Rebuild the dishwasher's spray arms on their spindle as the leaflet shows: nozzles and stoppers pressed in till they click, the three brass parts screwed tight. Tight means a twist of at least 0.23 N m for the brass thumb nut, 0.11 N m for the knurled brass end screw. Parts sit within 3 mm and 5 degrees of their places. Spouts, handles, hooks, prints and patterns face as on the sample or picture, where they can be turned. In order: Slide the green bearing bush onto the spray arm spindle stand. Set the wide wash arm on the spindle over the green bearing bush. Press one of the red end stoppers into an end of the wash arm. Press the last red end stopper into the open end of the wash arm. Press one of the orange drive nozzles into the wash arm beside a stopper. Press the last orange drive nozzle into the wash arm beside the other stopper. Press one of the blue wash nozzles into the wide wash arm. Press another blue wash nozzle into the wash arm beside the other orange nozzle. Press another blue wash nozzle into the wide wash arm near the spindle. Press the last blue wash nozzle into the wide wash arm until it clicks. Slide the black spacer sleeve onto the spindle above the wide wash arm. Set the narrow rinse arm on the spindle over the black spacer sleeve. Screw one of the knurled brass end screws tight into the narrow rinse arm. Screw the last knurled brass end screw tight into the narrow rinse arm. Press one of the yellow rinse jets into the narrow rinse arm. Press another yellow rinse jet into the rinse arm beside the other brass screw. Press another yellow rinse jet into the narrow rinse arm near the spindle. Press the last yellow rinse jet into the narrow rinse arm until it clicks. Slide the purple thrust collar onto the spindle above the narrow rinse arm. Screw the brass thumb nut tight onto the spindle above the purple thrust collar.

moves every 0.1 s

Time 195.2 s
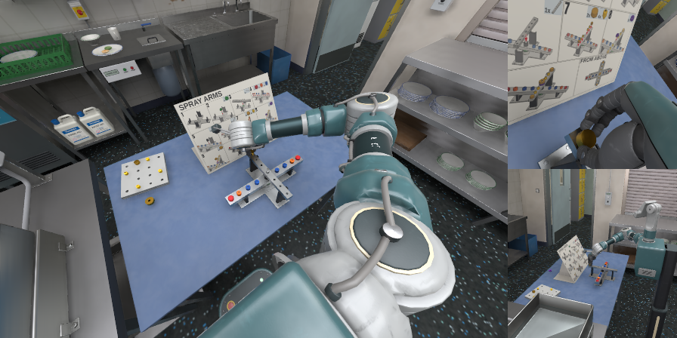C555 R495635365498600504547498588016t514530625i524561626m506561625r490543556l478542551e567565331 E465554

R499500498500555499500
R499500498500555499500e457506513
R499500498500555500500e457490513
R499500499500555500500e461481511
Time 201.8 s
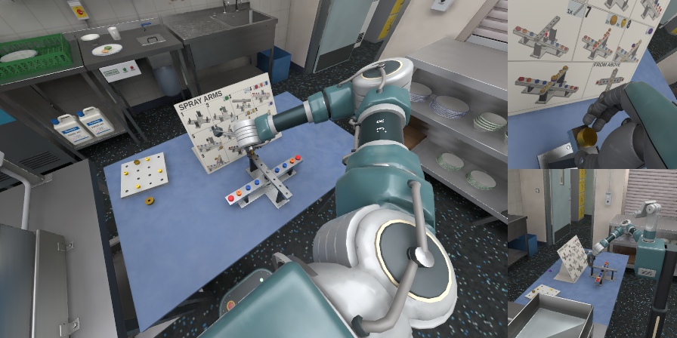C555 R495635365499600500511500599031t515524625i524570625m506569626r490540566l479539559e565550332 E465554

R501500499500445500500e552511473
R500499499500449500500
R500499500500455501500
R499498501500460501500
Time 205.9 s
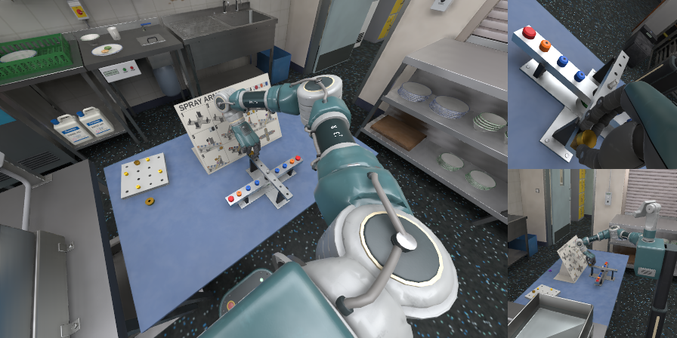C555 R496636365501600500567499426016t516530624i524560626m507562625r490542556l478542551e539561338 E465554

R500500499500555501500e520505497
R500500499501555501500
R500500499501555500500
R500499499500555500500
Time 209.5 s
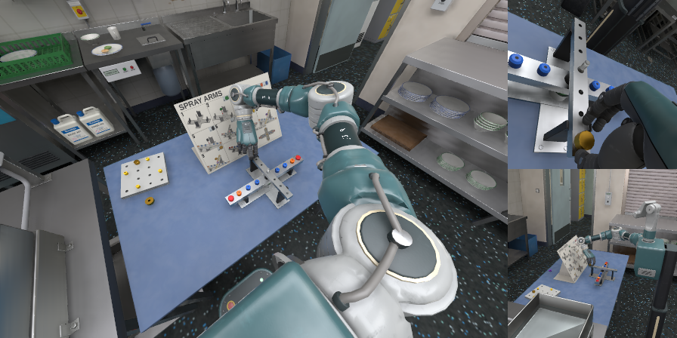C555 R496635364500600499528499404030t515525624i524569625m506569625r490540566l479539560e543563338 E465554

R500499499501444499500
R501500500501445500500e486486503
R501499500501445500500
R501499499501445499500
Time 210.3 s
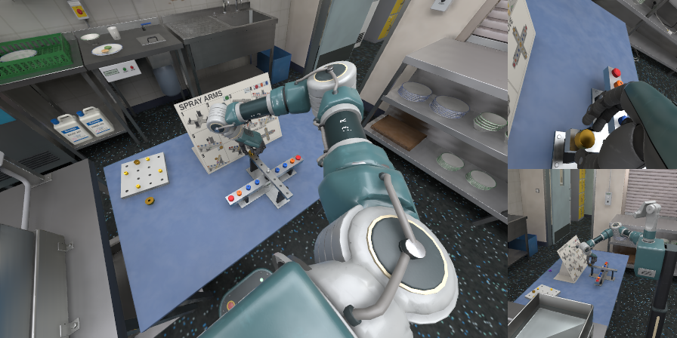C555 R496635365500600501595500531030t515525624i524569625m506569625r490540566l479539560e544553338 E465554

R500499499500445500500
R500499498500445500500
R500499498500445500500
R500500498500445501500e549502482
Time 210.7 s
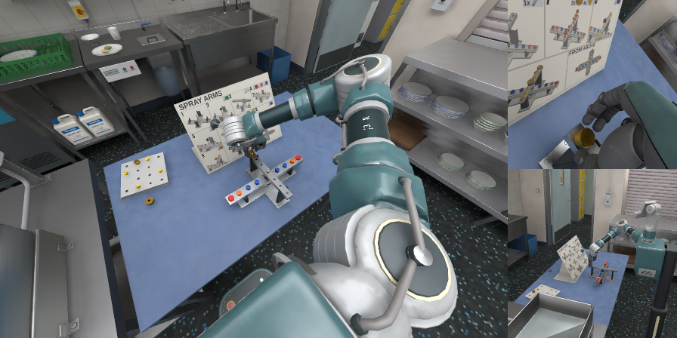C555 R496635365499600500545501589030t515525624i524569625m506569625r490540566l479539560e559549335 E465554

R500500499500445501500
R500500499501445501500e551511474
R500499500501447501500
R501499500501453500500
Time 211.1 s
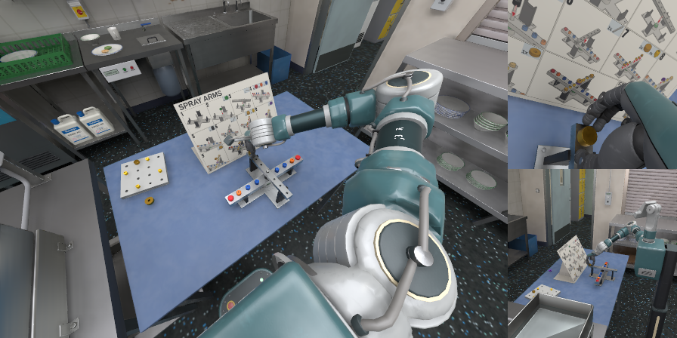C555 R495635365499600499468501595030t515525624i524569625m506569625r490540566l479539560e578552325 E465554

R500498500500459500500
R499499499499463501500
R499499500500468501500
R500499500501478501500t500505500i499495500m500495500
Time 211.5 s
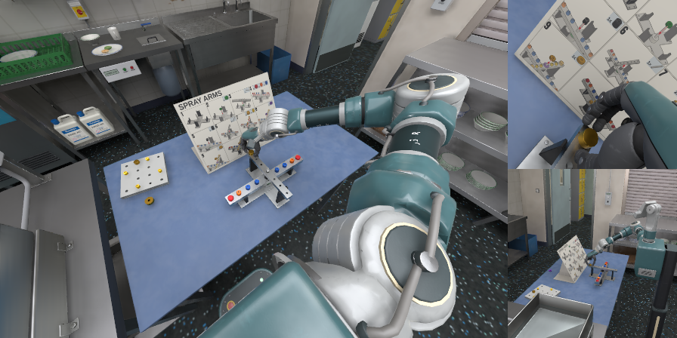C555 R495635365500600498424501565030t515525624i524569625m506569625r490540566l479539560e583551321 E465554

R500499499501491501500t500510500m500490500
R500498499500500500500t500504500i500495500m500495500
Rt500504500i500495500m500495500
Rt500498500i500495500m500500499
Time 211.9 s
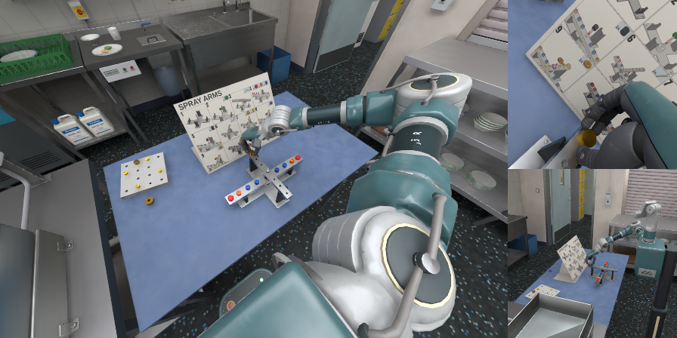C555 R495635365499600499419500559019t515529625i524563626m506564626r490540566l479539560e584551321 E465554

Rt501511497i499496499m500494498r500500499l500500499
Rt502523492i498492496m500490495r500500497l500500497
Rt502524492m500490496l501500497
R499500497500507500500i499491497m499489496r500500497
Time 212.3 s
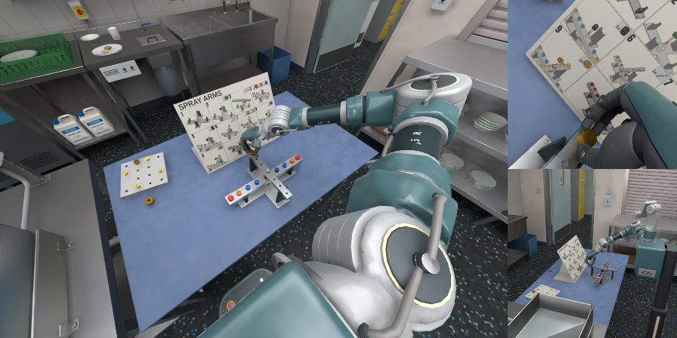C555 R495635365499600499420500560016t516532624i523562625m506562625r490540563l479539557e584551321 E465554

R499500497500519500500r500500497l501501497
R500500498500530500500
R500500498500539500500r500500497l500500498
R499500499500545500500t502525490i498489496m500487494r500501497l500500498
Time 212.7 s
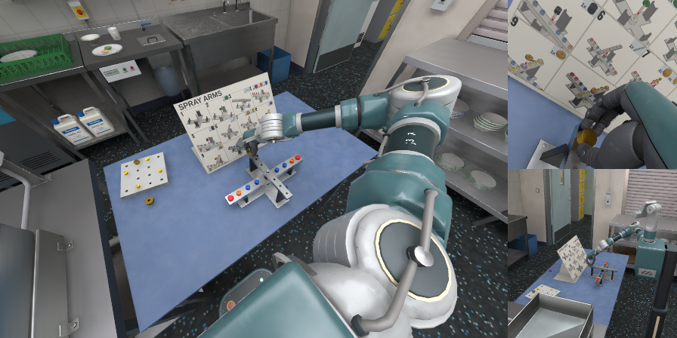C555 R495635365499600499448500585015t516532624i524562625m505562625r490540560l479540554e582553323 E465554

R499500499500550500500t502527489i498487495m500485493l500500498
R499500499500554499500t502529488i497486495m500484493r500501497l500501498
R499500499500556499500
R499500498500557499500r500501498l500501499
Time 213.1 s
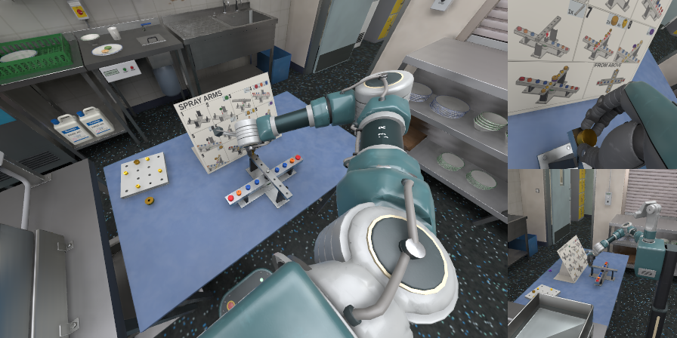C555 R495635365498600500529500596015t515532624i523561625m506562625r490541557l478541552e568555331 E465554

R500500498500557500500t503529487i498487495l500501499e457518516
R500499498500557500500
R500500497499557500500r499502499
R500500497499557499500e464506508
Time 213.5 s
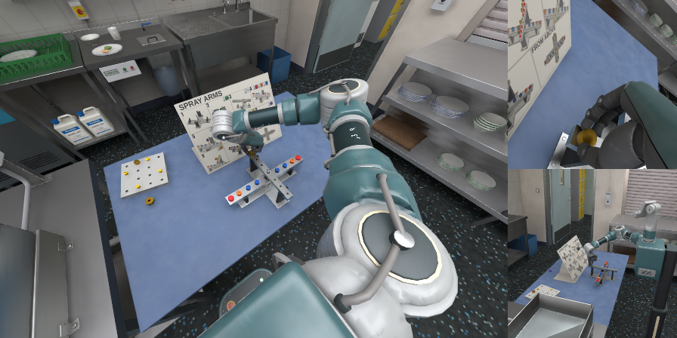C555 R495635365499600501590501544015t516533624i524562625m506562625r490543556l478542551e552561336 E465554

R500500497499557499500e465493507
R500499498500557500500e468484506
R501499498500557500500e473483504
R501499498500556500500
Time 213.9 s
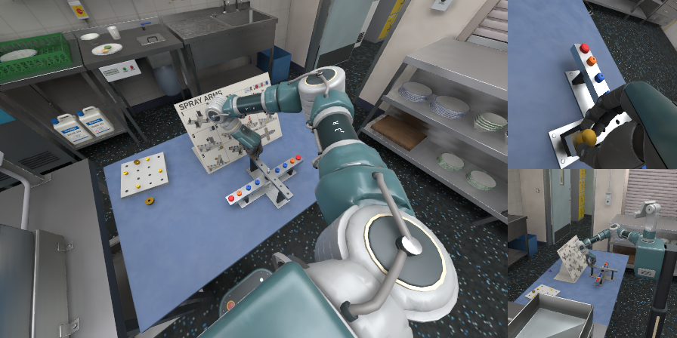C555 R496636365501600500594499465015t516532624i524561625m506562625r490543556l478542551e539557339 E465554

R500499498500556500500
R500500498500556501500
R500499498501556501500
R501500498501557500500e518506498
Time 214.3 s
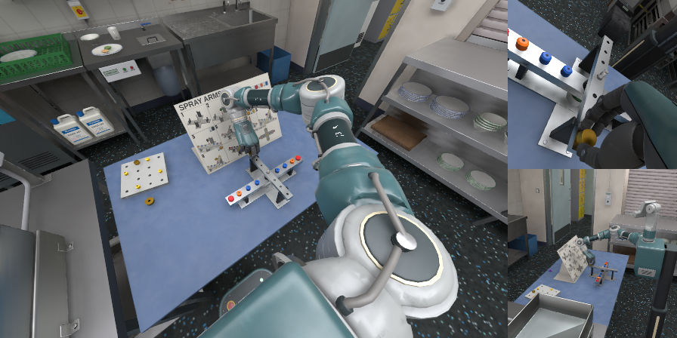C555 R496636365501600500539500408015t516532624i524561625m506562625r490543556l478542551e540561338 E465554

R501500499500557500500
R501500499500556501500
R501500499501556501500
R501499498501556500500
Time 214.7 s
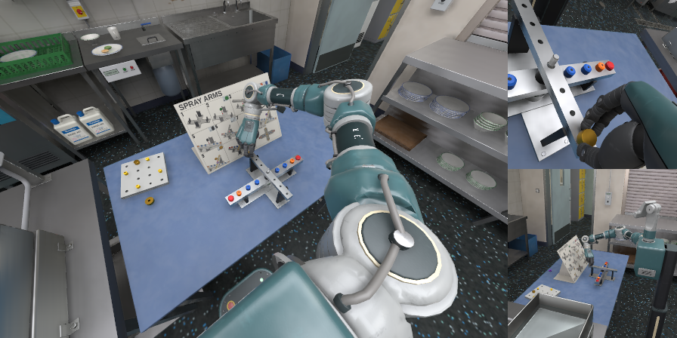C555 R496636365501600499460500408015t516532624i524561625m506562625r490543556l478542551e553561336 E465554

R500499498500549500500
R500499498500537501500
R499499498501522501500
R499499498501509500500t500524491i498490497m499487494
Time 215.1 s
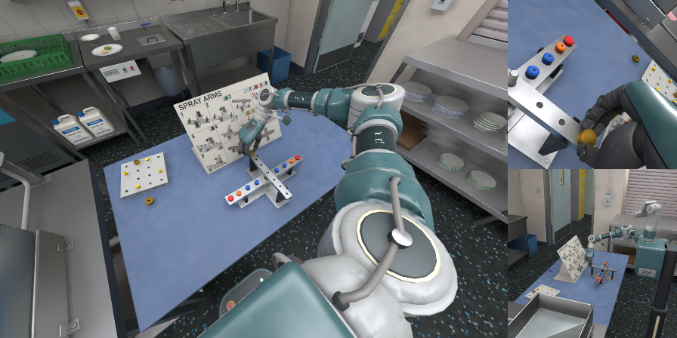C555 R496636365500600499423499436015t516532624i524561625m506562625r490543556l478542551e567561331 E465554

Rt500520493i499492497m499489495
hold
hold
R500499499500513500500
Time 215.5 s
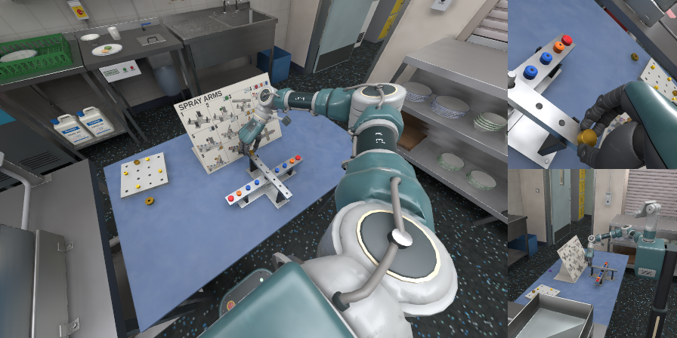C555 R496636365501600499422500437015t515532624i524561625m505562625r490543556l478542551e568561331 E465554

R500499499500528500500
R501499498500540500500
R500500498501543500500
R499499498501538500500t501522492m500488495
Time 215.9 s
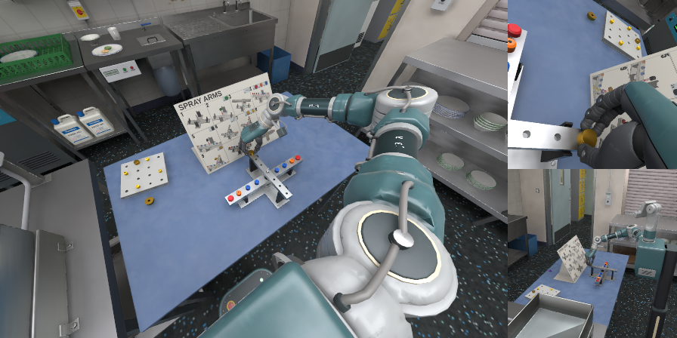C555 R495636365500600499401500488015t515532624i524561624m505562625r490543556l478542551e578559325 E465554

R499499498500528501500t502525490i498490497m500486494
R499499498500516501500t501521493i498492498m500489495
hold
hold
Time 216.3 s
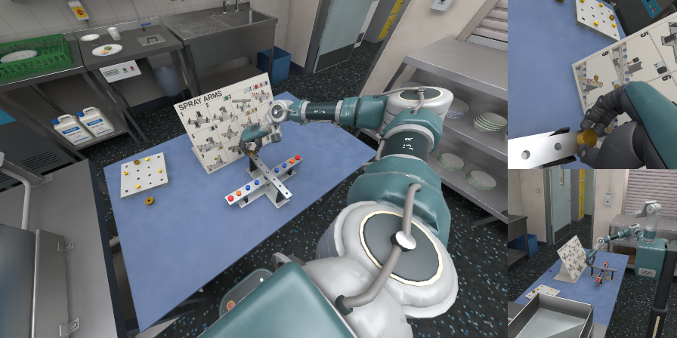C555 R495635365499600499400499508015t515532624i524561625m506562625r490543556l478542551e582558322 E465554

hold
R500499499500501500500t500511497i499496499m500494498
R500499499500503500500t500500499i501500500m500499500
R500500499500504499500t500499500i500501500m500501500
R500500498500501499500t500499500i500502500m500502500
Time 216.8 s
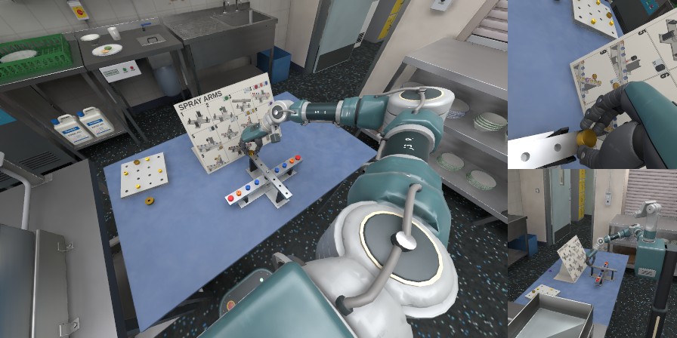C555 R495635365500600499401500511018t515530624i525562625m506563626r490543556l478542551e583558322 E465554

R500500498500488500500t500499500i499502500m500502500
R500500498500474500500t500498500i500503500m500503500
R499500499500462500500t500495500i500506500m500505500r500498504l500499503
R499499499500454500500i500505500r500499503
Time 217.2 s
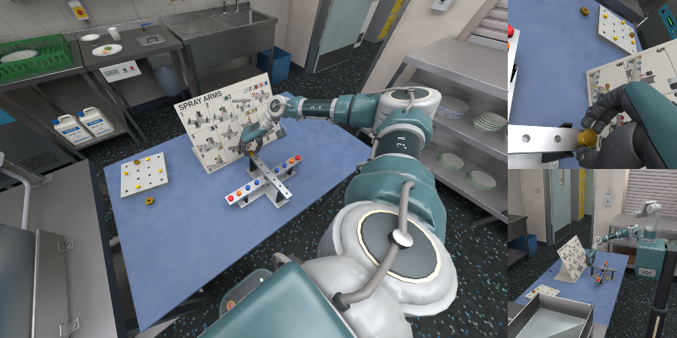C555 R496636365500600499401500487022t515528624i524565625m506566626r490543556l478542551e578559325 E465554

R499499498500451500500m501503500r500498507l501498506
R499499498500451500500r500500504e457504522
R499499498500451500500r500500504l500500503
R499498498500451500500r500500502l500500502
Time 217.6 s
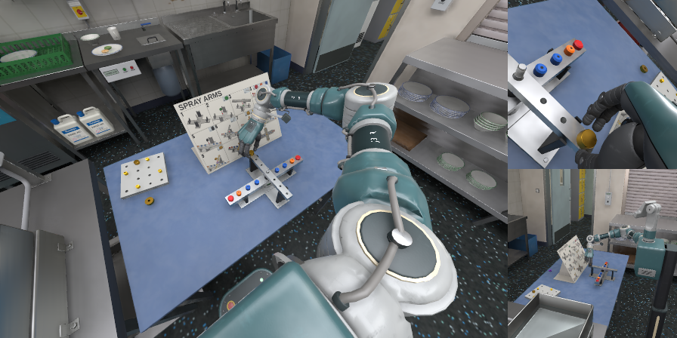C555 R496636365500600499438499421030t515524624i524569625m506570626r490542563l478539557e562561333 E465554

R500499498500451499500r500500502
R500499499501452499500
R500499499501460499500r500499501l501500501
R501499499501471499500t500503500i500497500m500497500r500499502
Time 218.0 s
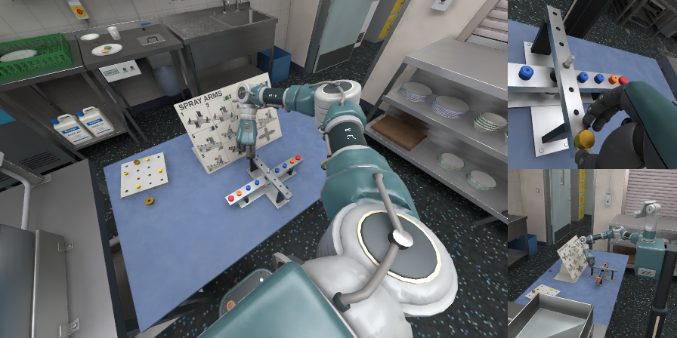C555 R496636365500600499494499400030t515524624i524569625m507570626r490542564l478539559e547562337 E465554

Rt500508500i500492500m500494500
Ri500495500
R501500499500501500500t500504500i500495500m500494500
Rt501500500m500497500
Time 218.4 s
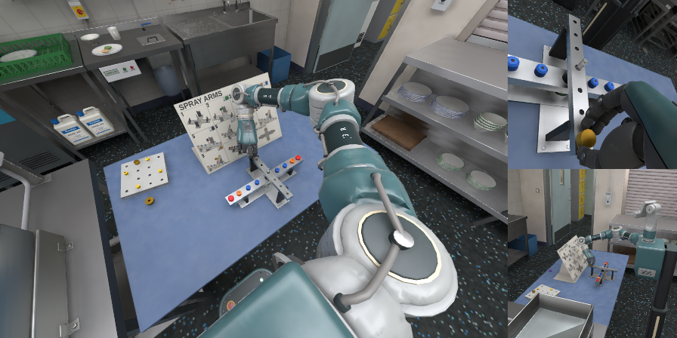C555 R496636365501600499511499401019t514530625i524563625m507564626r490540566l479539559e545562338 E465554

Rt502511497i499494499m499495498r500500499l500500499
Rt503523492i498490496m499490495r500500497l500500497
R499500498500503500500t504531487i497486495m499487493
R499499498500514500500r500500497
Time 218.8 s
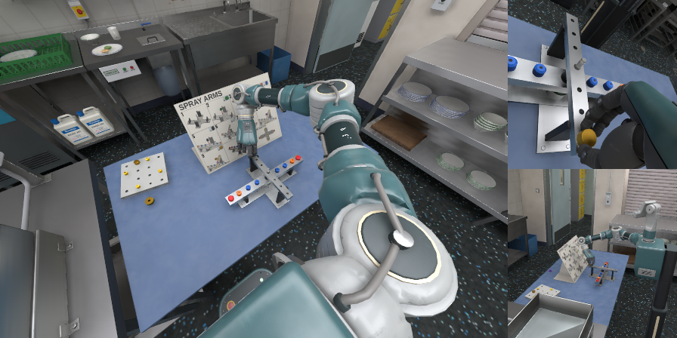C555 R496636365501600499507499400015t514532624i524561625m506562625r490540563l478539557e545562337 E465554

R500499498500528500500t504530488i497485495m500486494r500500497l501501498
R501499498500539500500t504529488l501501498
R500499498501544500500i498485494r500500497l501501498
R500499498501539500500l500500498
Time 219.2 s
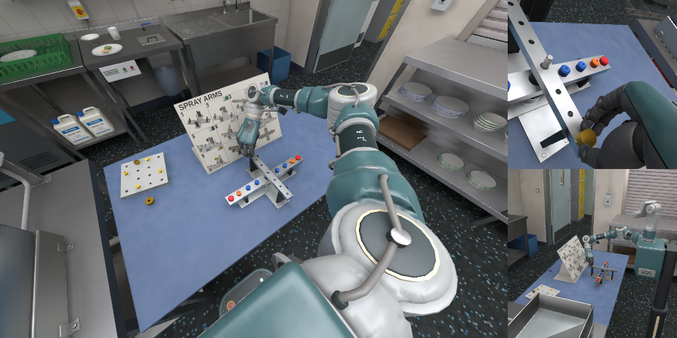C555 R496636365501600499461500408015t514532624i524561625m507562625r490540561l479540555e556563335 E465554

R500499498500529500500r500501497l500500498e522496493
R499499498500516500500
Rt507529488i497488495r500501498l500501498
R499499499500501501500
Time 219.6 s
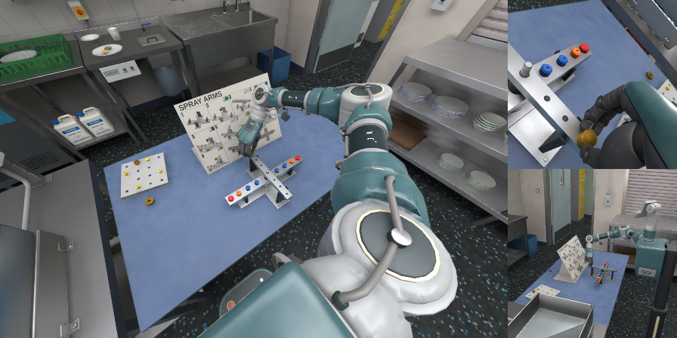C555 R496636365501600499437500422014t511532624i525560625m507563625r490541558l478541552e562562333 E465554

Rt508528489r500501498
hold
R500499498501502500500
R500499498501514500500
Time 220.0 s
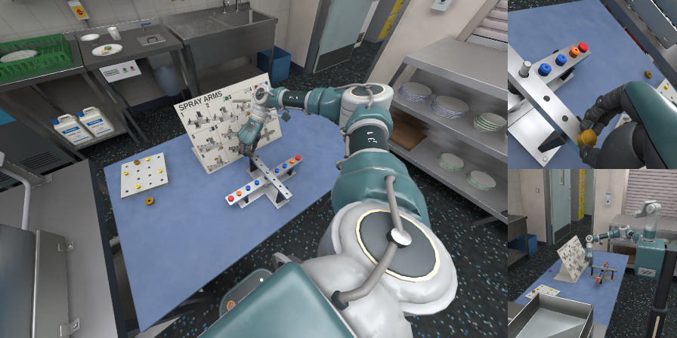C555 R496636365500600499437499423014t512532624i525560625m507562625r490542556l478541551e563562333 E465554

R500499498500527500500
R500499498500539500500t509528489r500501499
R500499498500544500500
R500499498500538500500
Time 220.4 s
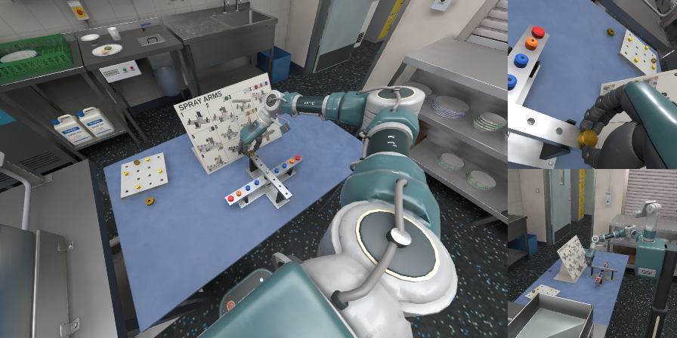C555 R496636364500600499405500468014t508533623i524559624m507564625r490543556l478541551e574560327 E465554

R499499499500528500500t513528489
R499499499500516500500
Rt517527489i497490496m498483492
hold
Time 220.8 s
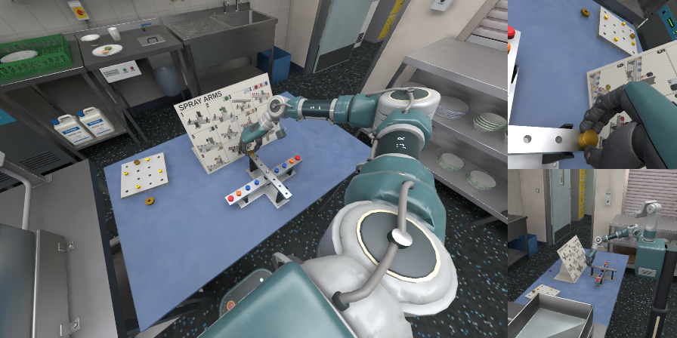C555 R495636364500600498401500487013t507533623i525558624m507564625r490543556l478541551e579559324 E465554

Rt519526489
hold
Rt515520493i498492497m498487494
R499498500t505507498i499497499m499495498
Rt499500500i500501500m501500500
Rt500499500i500502500m501501500
Rt500499500i500502500m501502500
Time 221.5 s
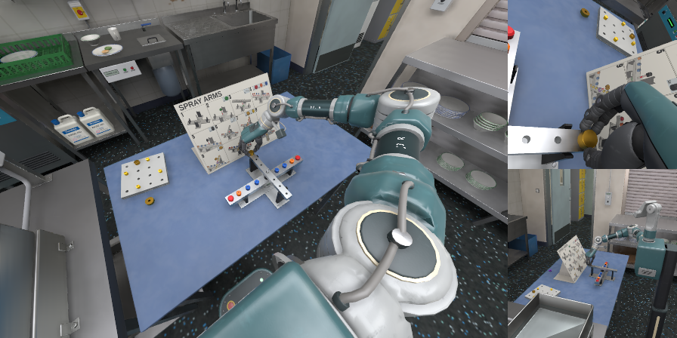C555 R495636365500600498401500487017t506531623i525560624m507565626r490543556l478541551e579559324 E465554

Rt500499500i500502500m500503500
Rt502494500i500505500m500506500r500499501l500499501
Rt505492501i500509501m499505500r500499502l500499504
Rt506494501i499508501r500498506l500499503
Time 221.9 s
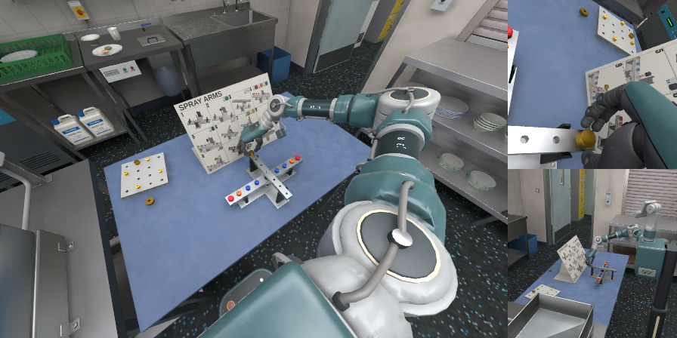C555 R495636365500600499401500487024t508527623i525564625m507569626r490542556l478541552e579559324 E465554

Rt505498501r500499504l501499506
Rt504500500i499501500
Rr500498503l501499504
Rr500498503
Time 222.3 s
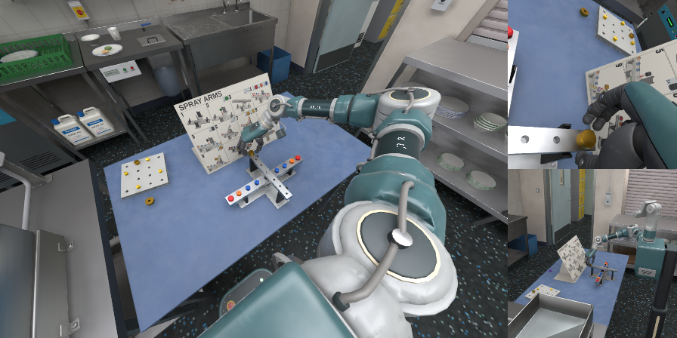C555 R495636365500600499401500487032t514524624i524570625m506571626r490540562l479539558e579559324 E465554

R500499498500499500500t501501500m500499500r500500505
R499499498500489500500t501505499i499497499m500497499r500501502
R499499498500477500500t500501500i500499500m500499500r500501502
R499500499500467500500
